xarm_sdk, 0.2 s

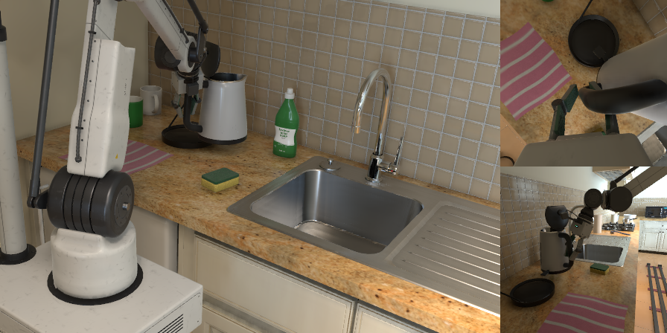R 662 292 1068, 31 29 -90, 87 -47 15, 24. Base. Camera -677 -819 1652, 77 50 -40, 56 -82 6
arm.set_servo_cartesian([662.0, 291.7, 1068.4, 170.5, -23.5, 65.7])
arm.set_gripper_position(164)
base.move(0.0, 0.0, 0.0)

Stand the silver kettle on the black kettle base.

arm.set_servo_cartesian([669.2, 355.7, 1080.1, 167.6, -23.1, 72.8])
arm.set_gripper_position(0)
base.move(0.0, -0.2, 0.0)
